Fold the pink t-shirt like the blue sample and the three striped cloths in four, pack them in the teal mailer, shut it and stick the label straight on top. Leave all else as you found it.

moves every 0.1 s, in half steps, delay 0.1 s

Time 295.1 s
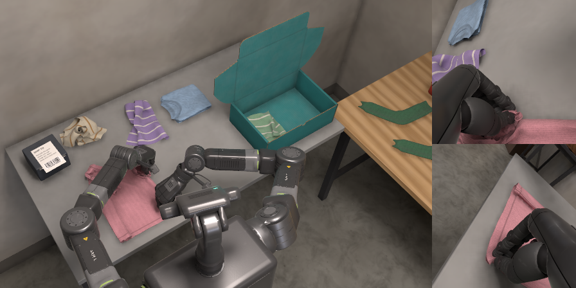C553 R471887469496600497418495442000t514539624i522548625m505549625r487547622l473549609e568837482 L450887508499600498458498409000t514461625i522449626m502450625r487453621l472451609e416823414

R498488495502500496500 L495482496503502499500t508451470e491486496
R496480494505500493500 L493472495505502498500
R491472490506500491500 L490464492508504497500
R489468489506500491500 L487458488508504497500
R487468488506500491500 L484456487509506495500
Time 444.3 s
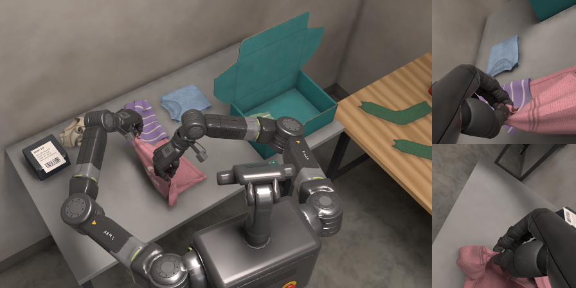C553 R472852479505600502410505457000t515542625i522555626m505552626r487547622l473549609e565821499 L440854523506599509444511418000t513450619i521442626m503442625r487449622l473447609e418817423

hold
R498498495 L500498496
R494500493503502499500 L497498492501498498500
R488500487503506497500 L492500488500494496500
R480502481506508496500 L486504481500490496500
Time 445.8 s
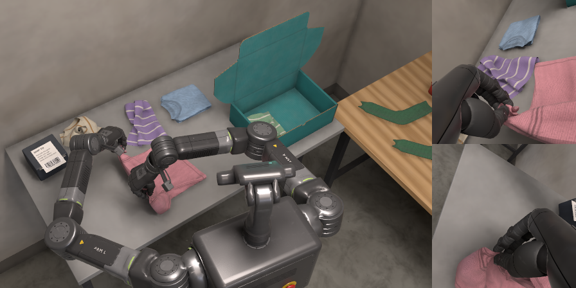C553 R453862465518597513405521477000t515542625i522555626m505552626r487547622l473549609e541818490 L426864510517598510476514404000t512450619i521442626m503442625r487449622l473447609e408823406

R470536477506508496500e460484477 L480526481499482497500
R470536477505508498500 L480528481499480497500
R472536478503506499500 L481526484499480497500
R474538479503506499500 L481528484498480499500e493500480
R478540480502506501500 L483528484497482501500
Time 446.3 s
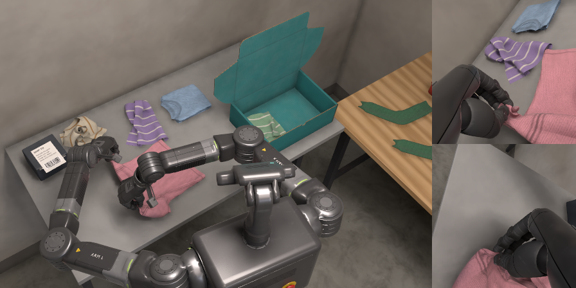C553 R445872460522596515404524483000t515542625i522555626m505553626r487547622l473549609e532818484 L420871506517598512492513401000t512450619i521443625m503442625r487449622l473447609e406825399

R478538480501508503500 L483528484497482503500
R480540481501506503500e480532475 L485528485494482504500
R481538484501506503500e481534473 L486528488492482503500
R486534488501504503500 L487524488492484503500
R489526489500504504500 L490518492494486504500
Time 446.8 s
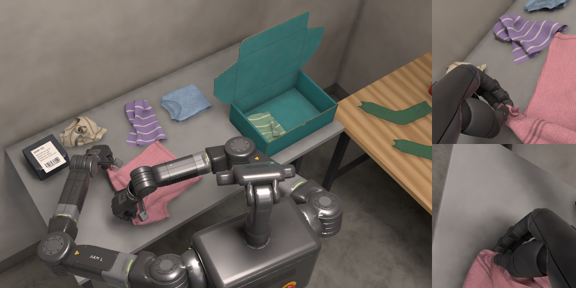C553 R440881456521597514403523488000t515542625i522555626m505553626r487547622l473549609e528824479 L416878503513599509505509401000t512450619i521443625m503442625r487449622l473447609e406825397

R495518491 L496512494
R498510495 L500506496497494503500
R499504497
L503498499
hold
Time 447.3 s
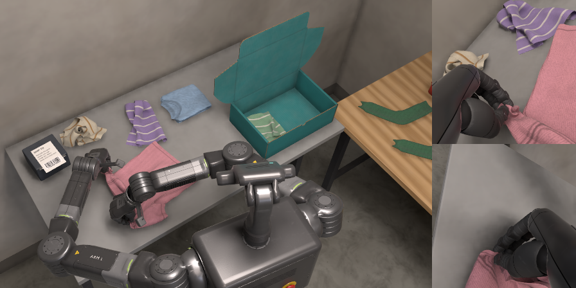C553 R439884455520597514403522489000t515542625i522555626m505553626r487547622l473549609e527826477 L415880502511599508510507401000t512450619i521443625m503442625r487449622l473447609e406825397

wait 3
R503496499499500502500t506540475i497475488m500488493r500502500l499501500 L503498499t508475485i499523489m502512494r500499500l499499500
Rt503520489i498489494m499499496r500508500l498508501 L501500498t505493496i499510495m501504497r500493500l499493500
R503498499498500504500t500494499i499509500m499511499r499518500l498520501 L499502497499500502500t503515504i500496499m501495499r500485501l500489500
R503498499496502505500t500483500i499514500m499514500r500515500l499518500 L497502497498500504500t503523506i501491500m500492500r500489500l500487500
R503498499494502509500t500480501i500513499m500514501r501509499l501512499 L498504495498500506500t503525506i500490500m500491500r500491499l500491500
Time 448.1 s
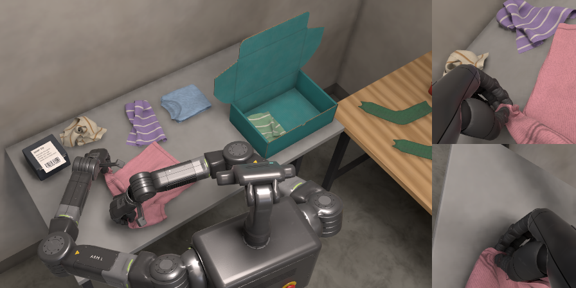C553 R439884455517598512402519489017t515533624i521565626m504565625r487563622l471568610e528827478 L415881502510599507510506401015t515466623i521436625m504436625r487436622l472434609e406825397

R504498502494500509500t500486501i500507499m500507500r501506500l502504499 L498504495496500505500t501514503i500493501m500495501l500494500
R504498500494500509500t500496500i500501499m500501500 L498504495496500505500t500504500i500498500m500499500r500497500
R503498499495500507500i500499500 L497504497496500505500t500499500i500501500
R503498499496500505500t500501500
Rt500501500 L501500498498500504500
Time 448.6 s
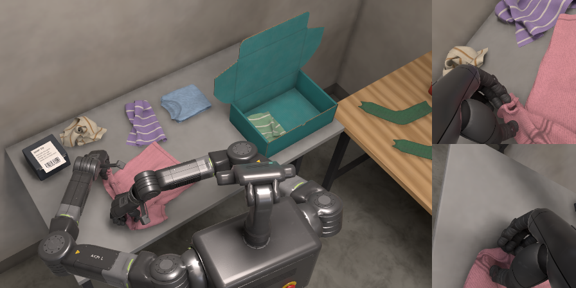C553 R439884455512599508402513488028t515525624i521568625m504568625r488568622l473570609e531829480 L413882501506600504510504401026t515474625i521433625m504433625r487433622l472430609e406825398

R503498499 L501498498
hold
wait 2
R503492499499500502500t500497500i500503500m500504500r500504500l500504500 L503492499
R503486499t500492500i500508500m500508500r500509500l500509500 L503484499
R504472500498502506500 L501472498499502502500
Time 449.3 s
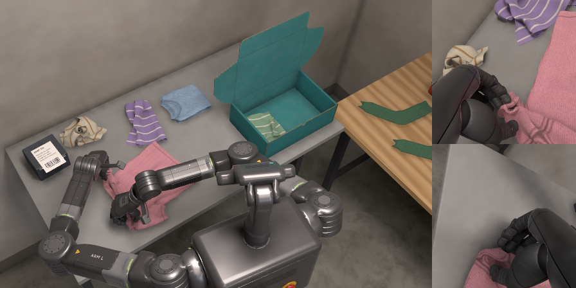C553 R438883455511599508401512488034t515522624i521571625m504572625r488572622l473574610e532829480 L413882501505600504509503401026t515474625i521433625m504433625r487433622l472430609e406825398

R506462502496502505500 L500462496498504504500
R507454503495504507500 L500454496497504503500
R509448506495506507500m500501500 L500450496497506503500
R513450510497508507500e517478522 L500454494498508504500
R522454520497510507500e523464529 L499460491498508504500
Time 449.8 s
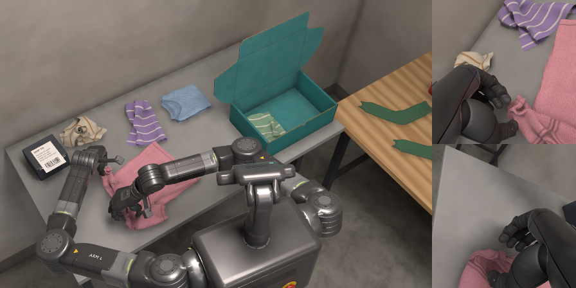C553 R440873456506600504401506492043t515518624i521576625m504576625r488577622l473579609e535826484 L412872500503600502505502400026t515474625i521433625m504433625r487433622l472430609e405821397

R531458534496514505500e535456536 L502466486498510504500
R542458550496518505500e545464538 L503470482498512504500
R552462564497522503500e558478539 L506474479497514501500
R559464574497522503500e565486537 L507476477497514501500
R560468581497524503500e568488534 L510478476499514502500
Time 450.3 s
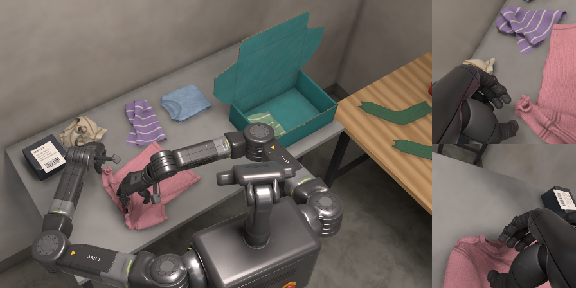C553 R448864467502600501400502505044t515518624i521576625m504576625r488577622l473579609e547818493 L412866497501600501496501400026t515474625i521433625m504433625r487433622l472430609e403818394

R561474583499524502500 L511482474499516502500
R557480582499524502500 L512482475499516502500
R554484580499522502500e560508518 L512484477500514500500
R546492577501520503500 L512486481500512500500
R541498575501518503500 L512490486500512500500
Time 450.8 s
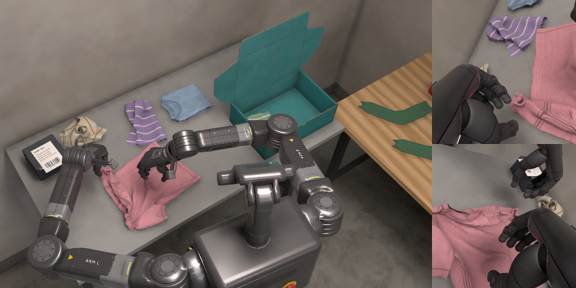C553 R463859488500600500403500526044t515518624i521576625m504576625r488577622l473579609e564818499 L415862490500600501483500401026t515474625i521433625m504433625r487433622l472430609e402817389

R534502575501518503500 L514490486500512500500
R532504576501518503500 L516490487500512500500
R527506576501516503500 L516490487498512499500
R525508582501516503500 L515492489498510499500
R522514583502516501500 L517492490500510500500
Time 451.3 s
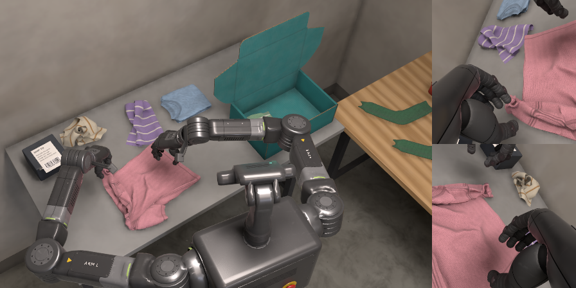C553 R469860505498600501408498538044t515518624i521576625m504576625r488577622l473579609e572820500 L417860488500600500474500403026t515474625i521433625m504433625r487433622l472430609e401816388

R519516579502516501500 L518494492500510500500
R515516569502514501500 L516494492500510500500e498490499
R513514557501510503500e506500500 L513496495500508500500e498492499
R510512539501506503500 L509496495
R507506525502504501500 L508496497500502500500
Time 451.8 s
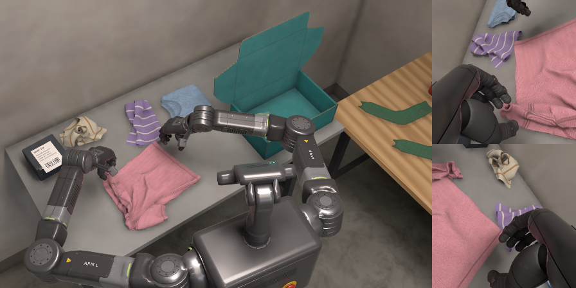C553 R473865523497600502413497549044t515518624i521576625m504576625r488577622l473579609e575821500 L421859486500600500467500406026t515474625i521433625m504433625r487433622l472430609e401815387

hold
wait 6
L503498499
hold
hold
R505498493499502502500 L504500500500504500500t500505500i500495500m500495500r500495500l500495500
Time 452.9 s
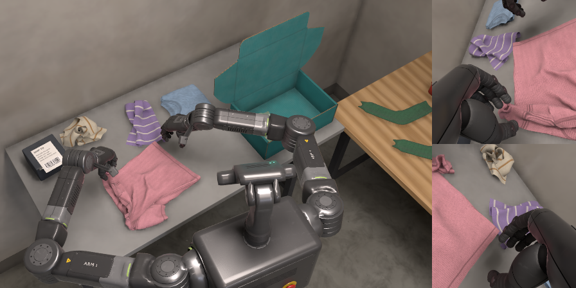C553 R473865524497600502413497549044t515518624i521576625m504576625r488577622l473579609e574821500 L421859486500600500466500406026t515474625i521433625m504433625r487433622l472430609e401815387

R510500487499504502500 L504502500499508502500t500506500i500493500m500493500r500493500l500494500
R521504474500508500500 L507506499499514502500
R533508462500510500500 L510512497497520501500
R543514448500514500500 L512518498497528501500
R546518439501516503500 L513522499497534503500
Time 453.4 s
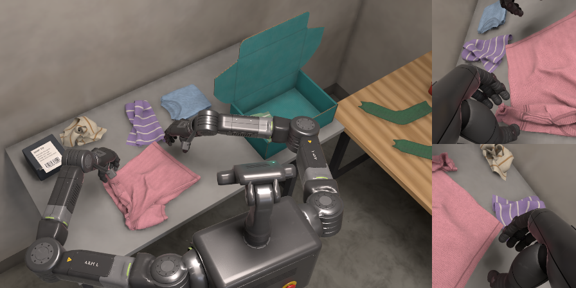C553 R479867517497600502417496555044t515518624i521576625m504576625r488577622l473579609e580823500 L422862486499600499454498411038t515479625i521427625m504426625r487426622l472425609e402817389

R549520438502518501500 L514526497497534503500
R549524438500518500500 L514528497495534502500
R542524444500516500500e526516495 L512528498497530503500
R537526452500512500500 L511528500497526503500
R528524464500510500500 L510528497497520503500
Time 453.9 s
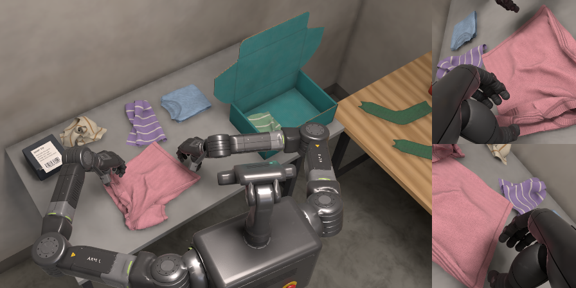C553 R489874503496600504426494567044t515518624i521576625m504576625r488577622l473579609e588828499 L425870485496600496431494428038t515479625i521426625m504426625r487426622l472425609e404820395

R521526474498508499500 L507528499497514503500
R513526484500506500500 L507528499499510502500
R508528490500506500500 L504528500499506502500
R505528493 L504528500499504502500
R503528493500504500500 L504528500499504502500
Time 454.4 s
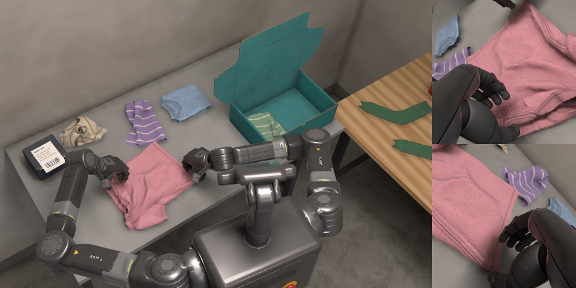C553 R492880500496600504429495570044t515518624i521576625m504576625r488577622l473579609e589833497 L426877485494600495426492433038t515479625i521426625m504426625r487426622l472425609e405823397

R502528494 L504526500
R502528496 L503524499499502502500
R503526497 L503520499
R503518499 L503516499
R503512499 L503510499
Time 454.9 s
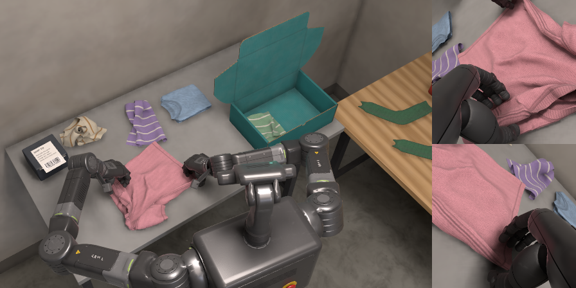C553 R492887499496600504430495571044t515518624i521576625m504576625r488577622l473579609e589836496 L426883485493600495425491434038t515479625i521426625m504426625r487426622l472425609e406826398

R503506499 L503506499
R503504499500502500500
hold
hold
hold
hold
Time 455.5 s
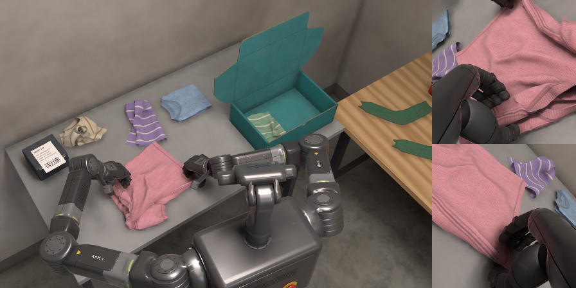C553 R492887499496600504431495572044t515518624i521576625m504576625r488577622l473579609e589837496 L426884485493600495425491434038t515479625i521426625m504426625r487426622l472425609e406826398

Rt501500501 L500498500
hold
L500496500
hold
Rt501499500
hold
Rt501502500i500499500m500498500r500498500 Lt500496500i500501500m500502500r500502500l500501500
Rt500505500i500495500m500495500r500495500l500496500 Lt500493500i500504500m500505500r500505500l500505500
Rm500495500r500495500 Lt500493500m500505500r500505500
Rt501505500i500495500m500495500r500495500 Lt500494500i500504500m500505500r500506500l500505500
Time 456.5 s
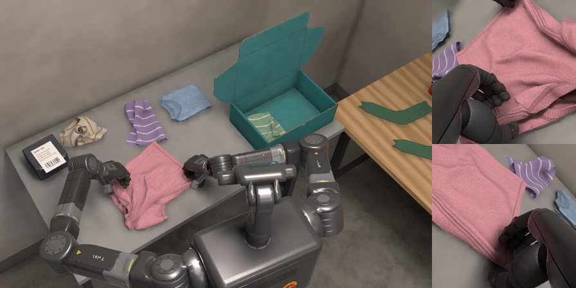C553 R492887499496600503431495572039t514518625i521572625m504572625r488573622l473576609e589837496 L426884486493600495425491434029t515474625i521430625m504430625r487430622l472429609e406826398

Rt501506500i500496500m500495500r500495500l500496500 Lt500495500i500504500m500505500r500506500l500505500
Ri500496500m500495500r500495500l500496500 Lt500495500i500504500m500505500r500506500l500505500
Rt501506500i500496500m500495500r500495500l500496500 Lt500495500i500504500m500505500r500506500l501506500
Rt501507500i500495500m500495500r500495500l500496500 Lt500495500i500504500m500505500r500506500l501506500
Rt501507499i500495500m500495500r500494500l500495500 Lt500495500i500504500m500505500r500506500l500506500
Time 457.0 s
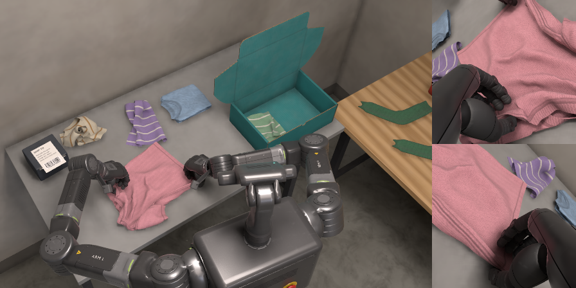C553 R492887499496600503430495572029t515521625i521566625m504565626r488565622l473570610e589837496 L426884485493600495425491434014t516466625i521436625m504438625r487439622l473437609e406826398

Rt500508499i500495500m500495500r500494500l500495500 Lt499495500i500505500m500505500r500506500l500506500
Rt500508499i500495500m500494500r500494500l500495500 Lt499495500i500505500m500505500r500506500l500506500
Ri500495500m500494500r500494500l500494500 Lt500494500i500505500m500505500r500506500l500506500
Rt500505500i500495500m500494500r500494500l500494500 Lt500493500i500505500m500506500r500506500l500506500
Rt500505500i500495500m500494500r500494500l500494500 Lt500494500i500505500m500506500r500506499l500506500
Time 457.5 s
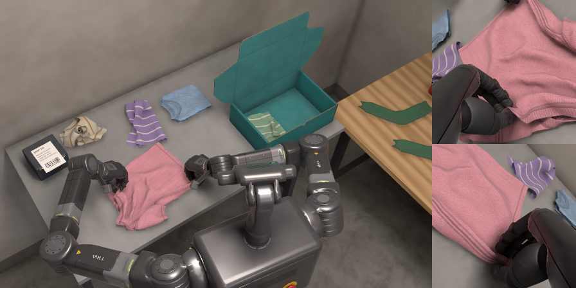C553 R491887499496600504431495572012t515529624i521557626m504555626r488554622l473560610e589837496 L426884486493600495425491434000t515459626i521443626m504446626r487450622l472447610e406826398

Rt500505500i500495500m500494500r500494500l500494500 Lt500494499i500506500m500506500
Rt500506500i500495500m500494500r500494500l500494500 Li500507499m500507499
Rt500506500i500494500m500494500r500495499l500494500 Li500508499r500501500
Rt500506500i500495499l500494500 Li500508498
Rt500507500i500495499l500495499 Lt502478493i499510496m501507496
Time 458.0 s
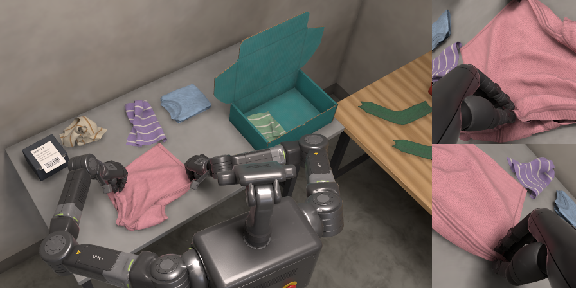C553 R491887499496600504431494572000t515534625i521550625m504548626r488547621l472551610e589837496 L426884486493600495425492434000t515461626i522447626m503450627r487453621l472450610e406826398

Rt500509499 Lt504461482i498519491m502511493
Rt501510497m500497498 Lt507447469i497527486m502515491
Rt503528488i498487494m501492495 Lt507448468i497528485
Rt506543477i497478489m502488493 L503498499
Rt508548471i498473486m502486492 Li497529485
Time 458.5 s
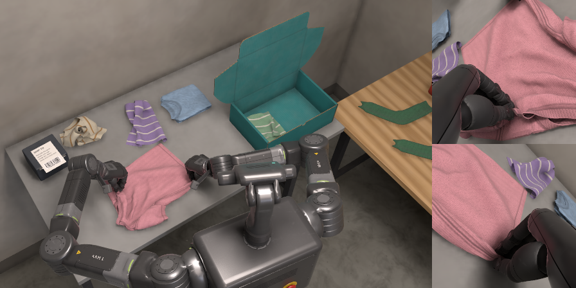C553 R491887499496600504431494572000t515538625i520550625m503547625r488547621l472549609e589837496 L426884486493600495425491434000t516455625i522445627m504451626r487453621l472450610e406826398

Rt508547471
Lt507452469m502515491
Rt507547471
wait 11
R504502495 L501494498
R505500493 L499490497
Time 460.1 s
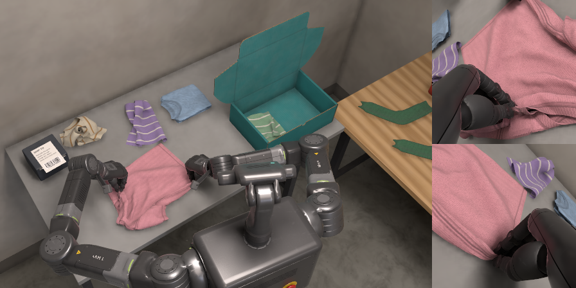C553 R492887499496600504431494572000t515539625i521549625m504548626r488547621l472549609e589837496 L426883485493600495425491434000t516454625i522444627m503452626r487453621l472450610e406826398

R506496490500502500500 L495484496501500498500e496488494
R507490488500506500500 L492478493504500495500
R509486482501508503500 L487476490507500494500
R509486478501510503500e497498501 L483476489508500490500
R511490474502510501500 L481486488509502489500
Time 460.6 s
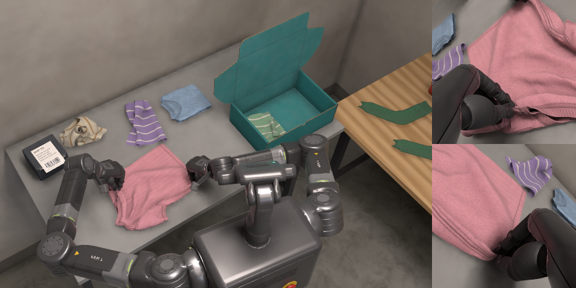C553 R493886496495600505433494574000t515539625i521549625m504548626r488547621l472549609e589837495 L423880484497600497425496434000t516454625i522444627m503452626r487453621l472450610e405824395

R511494474502510501500 L477496488512502487500
R511498472502510501500 L475506488513504484500
R511500472502510501500 L475512488516506483500
R511500474502508501500 L477518488513508484500
R511502479502506501500 L482518491511508485500
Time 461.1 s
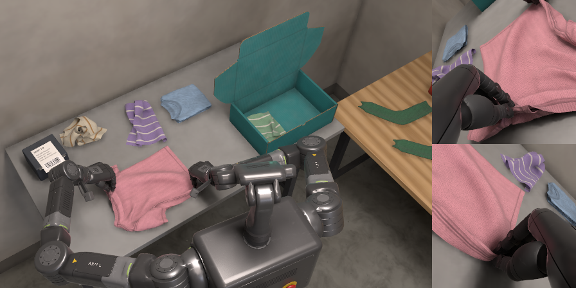C553 R495885489495600507440492580000t515539625i522549625m504548626r488547621l472549609e587840494 L417881482511599508423514438000t516453625i522444627m503452626r487453621l472450610e405828390

R508500486 L489514495509506489500
R506500491500504500500 L494510498505504493500
R504498495 L499504497t506454470
hold
hold
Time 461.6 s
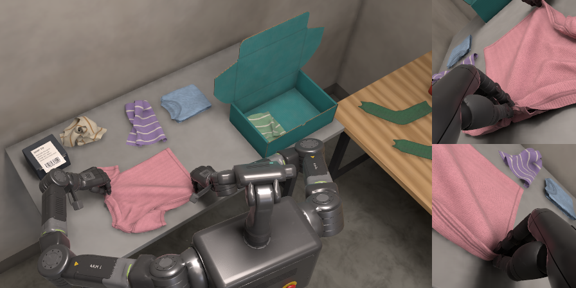C553 R496885487495600507443491582000t515539625i522549625m504548626r488547621l472549609e586841494 L415884481517598512422521441000t516453625i522444627m503452626r487453621l472450610e406831391

hold
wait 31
L502498501498500504500t504465480i497523489m502508494r500496501l500497500
L502498501495500507500t501492494i499504497m501495498r500489501l499490500
L503498499494500510500t499515500i499493499m500484501r500486500l500484500
L503498499493500512500t498519500i498492498m501486500r501490499
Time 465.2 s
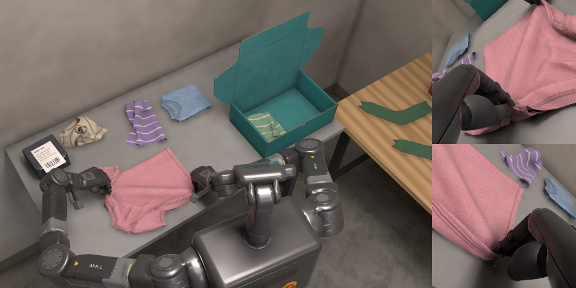C553 R496885487495600507443491581000t515539625i522549625m504548626r488547621l472549609e586841494 L415884481513599509421516440000t516455623i522441626m503445625r487443622l472441610e405830391

L503498499492500514500t498521500i499492498m501487499r500491500
L504498500494500510500t499509500i500496499m501496499r500495500l501497500
L504498500495500507500t500502500i500499500
Li500501501m500502501
hold
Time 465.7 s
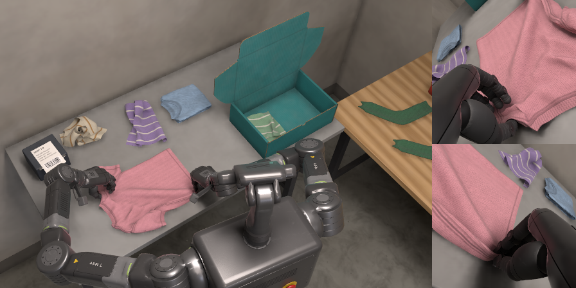C553 R496885487495600507443491581000t515539625i522549625m504548626r488547621l472549609e586841494 L415884481506600505421507440023t515472624i521434625m505434625r487435622l473433610e405829392

Lt500499500
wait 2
L502492501t500505501i500495500m500494500r500494500l500494500
L503488499499500502500t500510501i500490500m500489500r500489500l500489500
L503478499499498502500t500509500
L503470499497496503500r500495500
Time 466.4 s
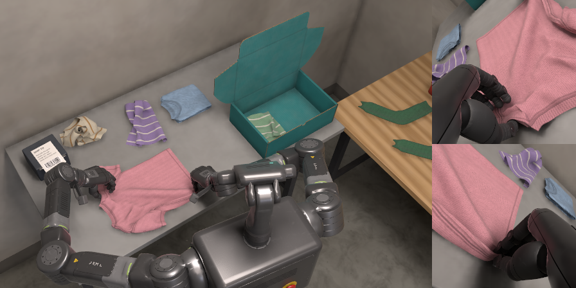C553 R496885487495600507443491581000t515539625i522549625m504548626r488547621l472549609e586841494 L415883481505600504421507440035t515478625i521428626m504428626r487427622l473425610e405828392

L504460500497494503500i500498500
L507456499498492504500e490472494
L507456499498490504500e490474487
L508460497499488502500
L514464493500482500500
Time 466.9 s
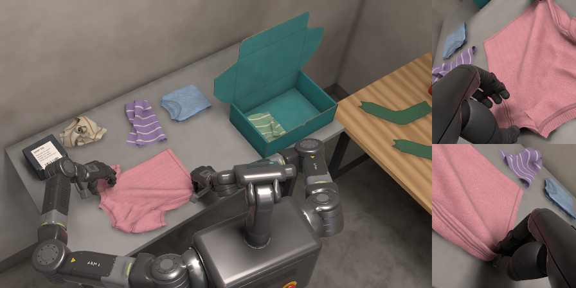C553 R496885487495600507443491581000t515539625i522549625m504548626r488547621l472549609e586841494 L416873481502600502425503434041t515481624i521425625m504425626r487424622l473422610e403823390

L521466487500478500500
L530468480500472500500
L536470476500468500500
L542474472500464500500
L546476467500462500500
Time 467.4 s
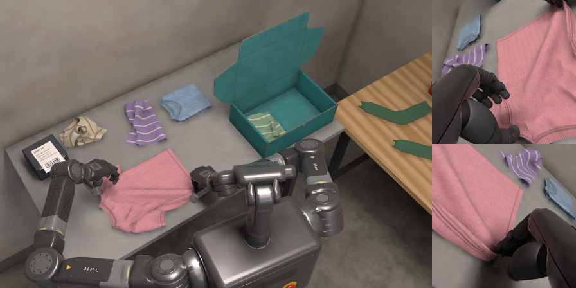C553 R496885487495600507443491581000t515539625i522549625m504548626r488547621l472549609e586841494 L422866476501600503444503418041t515481624i521425625m504425626r487424622l473422610e401819379

L549482466500460500500
L549484466500460500500
L548488468501462498500
L548490468501462498500
L545498469498464499500
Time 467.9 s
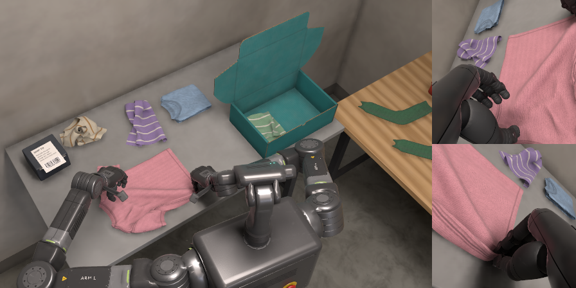C553 R496885487495600507443491581000t515539625i522549625m504548626r488547621l472549609e586841494 L432863469501600504470504405041t515481624i521425625m504425626r487424622l473422610e400815370

L545500469498466499500
L545504469500466500500
L545506469500466500500e499498497
L544508471500468500500e501502509
L543508474500470500500
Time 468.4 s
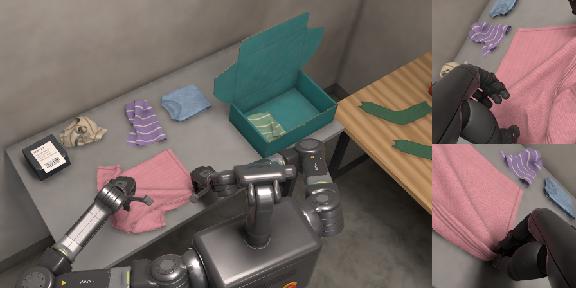C553 R496885487495600507443491581000t515539625i522549625m504548626r488547621l472549609e586841494 L442864461500600503499503400041t515481624i521425625m504425626r487424622l473422610e400815368

L538510476500474500500
L529508482500478500500
L521506487500486500500
L515504491500492500500
hold
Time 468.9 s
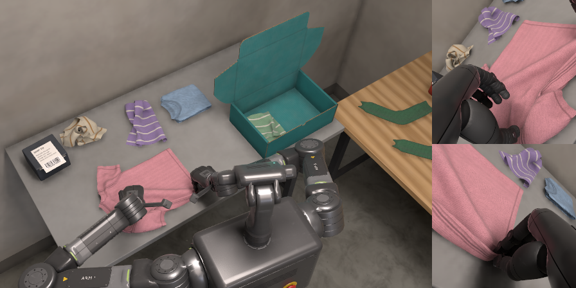C553 R496885487495600507443491581000t515539625i522549625m504548626r488547621l472549609e586841494 L449867456499600504517504402041t515481624i521425625m504425626r487424622l473422610e400819371

hold
hold
hold
Ri496473485
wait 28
L507500499500498500500
L512504498500496500500
L520510498500492500500
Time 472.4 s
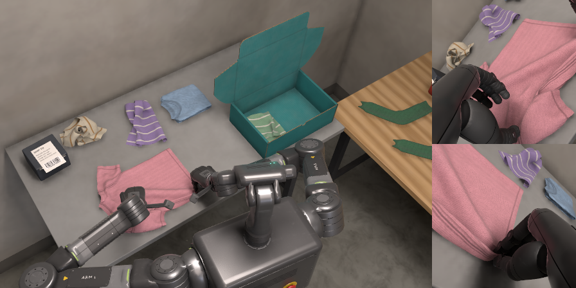C553 R496885487495600507443491581000t515539625i522549625m504548626r488547621l472549609e586841494 L451867456499600504519504402041t515481624i521425625m504425626r487424622l473422610e400819372

L528516496500490500500
L537524494502486501500
L543528494502484501500
L543532494502484501500
L538532496502486501500
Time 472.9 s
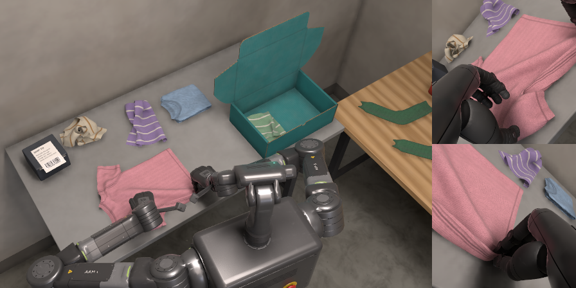C553 R496885487495600507443491581000t515540625i522549625m504548626r488547621l472549609e586841494 L459874454498600505531505405041t515481624i521425625m504424626r487424622l473422610e403827381

L528532496502490501500
L520532498500492500500
L512532498
L509532499
L507532499500498500500
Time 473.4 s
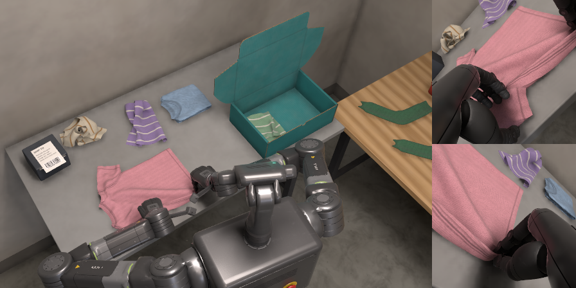C553 R496885487495600507443491581000t515540625i522549625m504548626r488547621l472549609e586841494 L463882454498600505535505407041t515481624i521425625m504424626r487424622l473422610e406834385

L507528499
L504524500
L502518501e502504501
L500512500e501500503
L503506499e501500503
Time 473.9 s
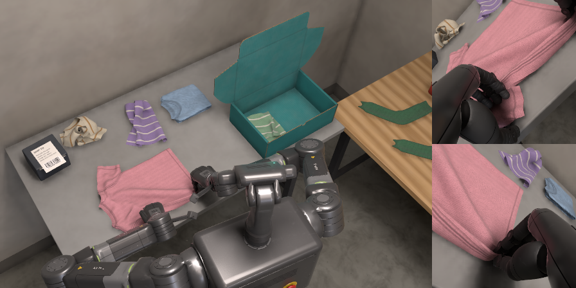C553 R496885487495600507443491581000t515540625i522549625m504548626r488547621l472549609e586841494 L464887454498600505536505407041t515481624i521425625m504425625r487424622l473422610e407837385

hold
Lm499500500
L501504498
Lt501501500
hold
Lt500496500i500505500m500505500r500505500l500503500
hold
Li500505500m500505500r500505500
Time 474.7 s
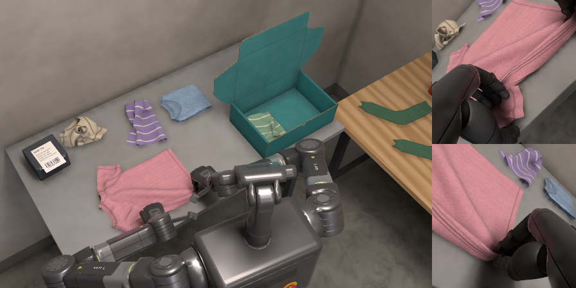C553 R496885487495600507443491581000t515540625i522549625m504548626r488547621l472549609e586841494 L464887454498600506536506407037t515480624i521428625m504429625r487428622l473425610e407837385

Lt500495500i500505500m500505500r500505500l500503500
Li500505500m500505500r500505500l500503500
Lt500495500i500505500m500505500r500505500l500503500
Lt500494500i500505500m500505500r500505500l500504500
Lt500494500i500505500m500505500r500505500l500505500
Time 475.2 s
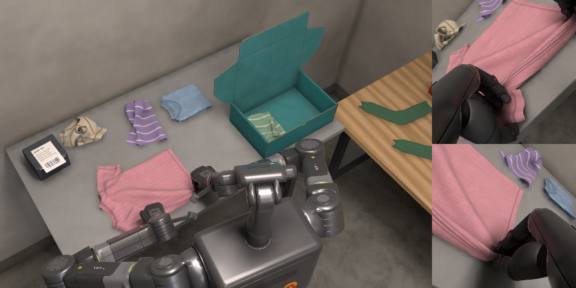C553 R496885487495600507443491581000t515540625i522550625m504548626r488547621l472549609e586841494 L464887454498600506536506407026t515476625i521435626m504435625r487436622l473429610e407837385

Lt500495500i500506500m500505500r500505500l500505500
Lt500495500i500506500m500505500r500505500l500506500
Lt500495500i500506500m500505500r500505500l500506500
Lt500495500i500506500m500505500r500505500l500506500
Lt500495500i500506500m500505501r500505500l500506500
